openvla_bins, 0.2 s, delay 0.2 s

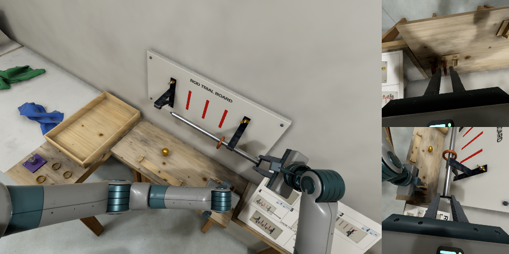R 240 127 746, -23 -3 97, 52 -85 10, 33. L 142 267 952, 18 12 98, -85 -48 21, 27. Base. Camera 951, 14 -60 -79

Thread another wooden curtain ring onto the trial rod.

128 128 128 128 128 128 46 128 128 128 128 128 128 0 128 128 128
